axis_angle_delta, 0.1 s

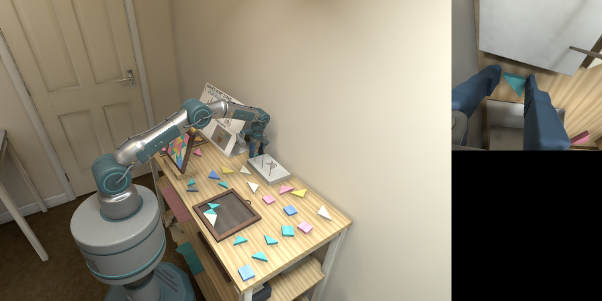R 718 -234 15, -1 14 -99, -88 46 7, 47. Base. Camera -342 -813 840, 68 49 -55, 58 -82 -1

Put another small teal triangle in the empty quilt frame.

position: -0.1 0.0 0.0; gripper: 3.6
base: 0.0 0.0 0.0
